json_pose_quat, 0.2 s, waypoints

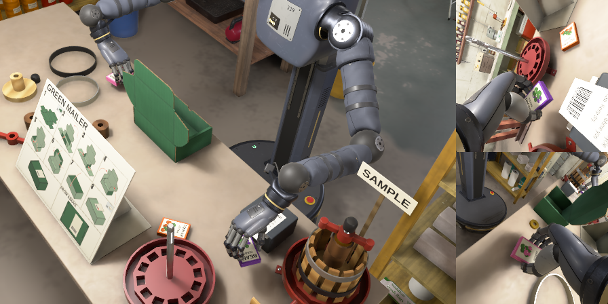R 526 -334 49, -1 0 -100, -26 97 0, 48, tips 16 13 125, 21 76 125, 3 76 125, -13 76 121, -27 72 109. L 631 490 103, 16 31 -94, -93 36 -4, 48, tips 14 -16 125, 21 -79 125, 3 -78 126, -13 -73 122, -27 -75 109. Base. Camera 1146 917 1140, -47 -50 -73, -79 61 10
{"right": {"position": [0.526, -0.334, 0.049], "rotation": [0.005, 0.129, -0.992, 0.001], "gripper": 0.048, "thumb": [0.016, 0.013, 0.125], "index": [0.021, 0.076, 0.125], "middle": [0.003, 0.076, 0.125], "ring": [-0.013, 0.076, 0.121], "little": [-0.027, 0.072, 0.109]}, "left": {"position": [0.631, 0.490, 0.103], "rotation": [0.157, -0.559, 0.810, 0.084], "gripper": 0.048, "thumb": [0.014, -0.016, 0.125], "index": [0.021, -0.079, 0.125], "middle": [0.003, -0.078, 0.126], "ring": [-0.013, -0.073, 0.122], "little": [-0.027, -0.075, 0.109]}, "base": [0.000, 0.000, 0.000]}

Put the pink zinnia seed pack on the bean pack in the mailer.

{"right": {"position": [0.525, -0.329, 0.060], "rotation": [0.004, 0.125, -0.992, 0.000], "gripper": 0.033, "thumb": [0.016, 0.025, 0.123], "index": [0.021, 0.069, 0.124], "middle": [0.004, 0.072, 0.124], "ring": [-0.013, 0.074, 0.121], "little": [-0.028, 0.072, 0.109]}, "left": {"position": [0.610, 0.444, 0.121], "rotation": [0.172, -0.509, 0.841, 0.062], "gripper": 0.033, "thumb": [0.013, -0.027, 0.123], "index": [0.021, -0.076, 0.125], "middle": [0.004, -0.070, 0.124], "little": [-0.027, -0.074, 0.109]}}
